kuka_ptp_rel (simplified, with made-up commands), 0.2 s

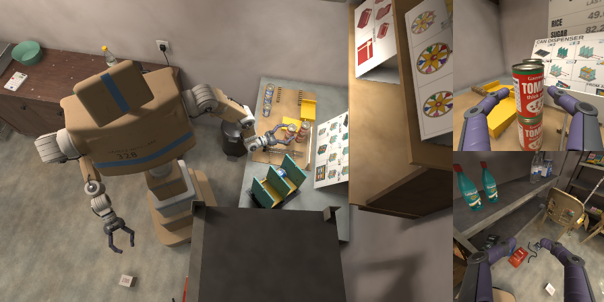R joints -34 0 2 112 -9 -19 85, 333 -250 990, 85 11 -52, 17 -98 6, 40, tips 0 -29 146, 0 28 147. L joints -1 42 -88 39 24 -86 -114, 49 739 959, 1 100 0, 100 -1 0, 65, tips 0 41 146, 0 -41 146. Torso joints 742. Base. Camera 645 144 2306, -41 15 -90, 36 93 -1

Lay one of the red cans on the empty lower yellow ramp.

R: GRIP(39.8)
L: GRIP(55.1)
L: SET_thumb({thumb_x 0.0, thumb_y -5.1, thumb_z 0.0})
L: SET_index({index_x 0.0, index_y 4.7, index_z 0.0})
